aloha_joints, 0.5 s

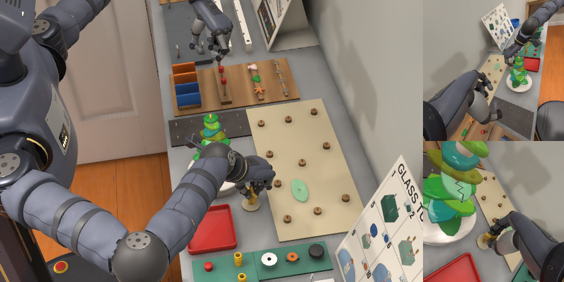R joints 95 45 -104 112 68 -47 36, 530 -99 867, 0 0 -100, 77 64 0, 3, tips 15 37 124, 22 56 124, 7 54 125, -10 43 56, -22 42 51. L joints 90 64 -67 111 111 -72 14, 460 180 1047, -24 -25 -94, -74 67 1, 16, tips 17 -26 107, 18 -68 108, 7 -44 74, -9 -41 66, -21 -39 60. Torso joints 603. Camera 459 -1107 2012, -1 72 -69, 99 -7 -8
[1.567, 1.109, -1.168, 1.934, 1.933, -1.262, 0.247, 0.16, 0.017, -0.026, 0.107, 0.018, -0.068, 0.108, 0.007, -0.044, 0.074, -0.009, -0.041, 0.066, -0.021, -0.039, 0.060, 1.660, 0.792, -1.814, 1.946, 1.192, -0.819, 0.626, 0.03, 0.015, 0.037, 0.124, 0.022, 0.056, 0.124, 0.007, 0.054, 0.125, -0.010, 0.043, 0.056, -0.022, 0.042, 0.051, 0.603]

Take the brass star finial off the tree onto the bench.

[1.566, 1.110, -1.168, 1.934, 1.933, -1.262, 0.247, 0.16, 0.017, -0.025, 0.107, 0.017, -0.068, 0.108, 0.007, -0.044, 0.074, -0.009, -0.041, 0.066, -0.021, -0.039, 0.060, 1.661, 0.792, -1.814, 1.946, 1.193, -0.820, 0.626, 0.14, 0.015, 0.031, 0.124, 0.023, 0.060, 0.125, 0.007, 0.059, 0.126, -0.010, 0.043, 0.056, -0.021, 0.041, 0.051, 0.603]
